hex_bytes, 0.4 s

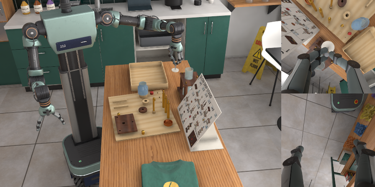R -575 1114 1382, 0 100 0, 91 0 41, 126, tips 0 -75 146, 12 74 147, -12 74 147. L 191 922 1753, -1 100 0, -74 -1 68, 1, tips 0 10 145, 12 -9 146, -12 -8 146. Base. Camera 1230, -2 55 83, 100 4 0

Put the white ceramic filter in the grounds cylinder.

8008008008008008000008008008008008008008008008003F56A074A80B7FE768FFF800800800800800800800800800800800800
